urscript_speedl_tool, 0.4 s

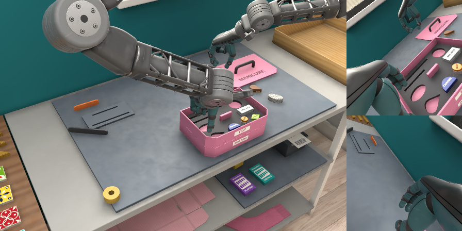R 170 673 1092, 0 100 0, -89 0 45, 25, tips 15 26 124, 23 66 125, 6 67 125, -10 40 66. L 95 680 795, 1 100 2, 26 2 -97, 58, tips 15 -10 124, 24 -83 125, 7 -83 125, -10 -40 66. Base. Camera 1560, 0 64 77, 100 0 0

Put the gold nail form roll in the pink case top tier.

speedl(in_tool([0.000, 0.000, 0.000, 0.00, 0.00, 0.00]), a=5) # right
rq_move(187) # right
set_thumb([0.000, 0.000, 0.000]) # right
set_index([0.000, 0.000, 0.000]) # right
set_middle([0.000, 0.000, 0.000]) # right
set_ring([0.000, 0.000, 0.000]) # right
speedl(in_tool([-0.235, 0.100, 0.014, -0.02, 0.01, 0.47]), a=5) # left
rq_move(100) # left
set_thumb([0.000, 0.000, 0.000]) # left
set_index([0.000, 0.000, 0.000]) # left
set_middle([0.000, 0.000, 0.000]) # left
set_ring([0.000, 0.000, 0.000]) # left
set_base([0.000, 0.000, 0.000])
